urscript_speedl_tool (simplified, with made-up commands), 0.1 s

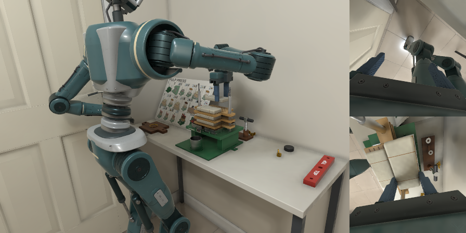R 203 247 1030, 0 100 -1, 77 1 64, 54. L -299 523 1143, 4 99 -10, 83 -9 -55, 110. Base. Camera 1239, -2 30 95, 100 7 0

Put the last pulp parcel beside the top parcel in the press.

right: speedl(in_tool([-0.012, 0.002, 0.035, -0.03, -0.03, -0.01]), a=5)
right: rq_move(137)
left: speedl(in_tool([0.000, 0.000, 0.000, 0.00, 0.00, 0.00]), a=5)
left: rq_move(0)
set_base([0.000, 0.000, 0.00])
